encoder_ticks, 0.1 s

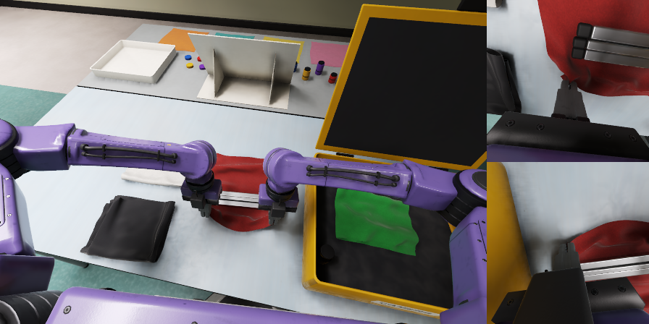R joints 79 33 85 115 -61 -103 -67, 355 -55 51, -18 0 -98, -2 100 0, 2. L joints 100 46 63 122 -59 -86 -86, 359 140 50, -18 0 -98, -5 -100 1, 2. Torso joints 677. Base. Head 6 54. Camera 122 8 643, 58 6 -81, 10 -100 0
2946,2426,3011,3356,1354,879,1285,2,3183,2566,2760,3434,1372,1074,1066,2,677,0,0,2048,2113,2667

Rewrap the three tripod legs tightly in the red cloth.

2945,2410,3030,3283,1439,843,1248,1,3184,2534,2770,3356,1477,1030,1023,1,677,0,0,2048,2113,2668
